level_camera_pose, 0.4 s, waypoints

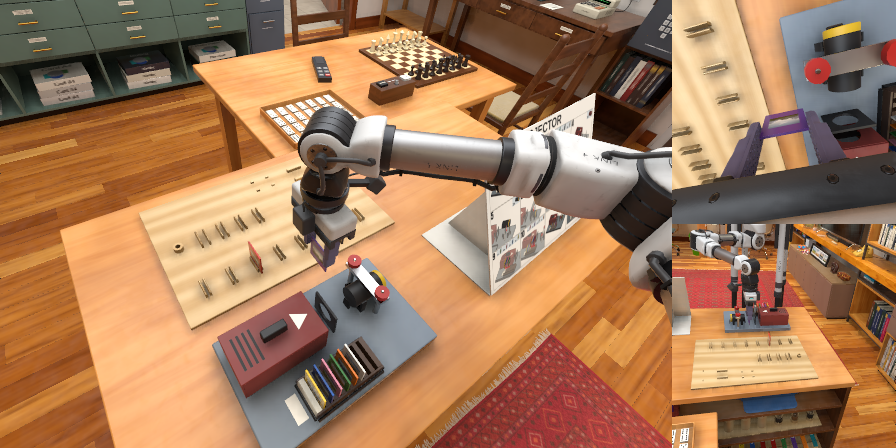R 12 466 356, 0 100 1, 58 1 -81, 49. Base. Camera 578, 7 75 66, 100 -9 0
R503616339500600501558501419049 B500500500

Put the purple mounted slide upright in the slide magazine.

R518611303499600500558500418044
